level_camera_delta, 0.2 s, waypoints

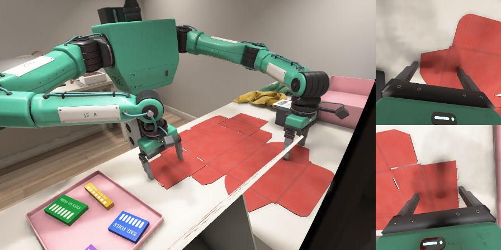R -105 386 476, 6 100 5, -76 8 -65, 104. L 313 387 519, -6 100 -5, -75 -8 -65, 104. Base. Camera 1184, -4 46 89, 100 9 0

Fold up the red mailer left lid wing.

R504501503498500502500 L494502496501501499499 B500500500
